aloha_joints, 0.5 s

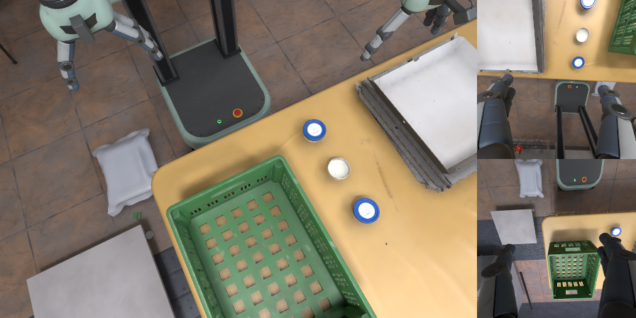R joints 11 115 79 0 -115 -101, 495 -259 431, 0 0 -100, 0 100 0, 126, tips 0 -75 146, 12 74 147, -12 74 147. L joints 8 103 186 0 -103 82, 636 248 357, 0 0 -100, 0 -100 0, 126, tips 0 75 145, 12 -74 147, -12 -74 147. Torso joints 699. Camera 892 -188 857, -33 10 -94, 44 90 -6
[0.132, 1.793, 0.186, 0.000, -1.793, 1.439, 1.00, 0.000, 0.075, 0.145, 0.012, -0.074, 0.147, -0.012, -0.074, 0.147, 0.197, 2.001, 0.079, 0.000, -2.001, -1.767, 1.00, 0.000, -0.075, 0.146, 0.012, 0.074, 0.147, -0.012, 0.074, 0.147, 0.699]

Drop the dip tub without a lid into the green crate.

[0.132, 1.788, 0.186, 0.000, -1.788, 1.439, 1.00, 0.000, 0.075, 0.145, 0.012, -0.074, 0.147, -0.012, -0.074, 0.147, 0.196, 1.994, 0.077, 0.000, -1.994, -1.767, 1.00, 0.000, -0.075, 0.146, 0.012, 0.074, 0.147, -0.012, 0.074, 0.147, 0.646]
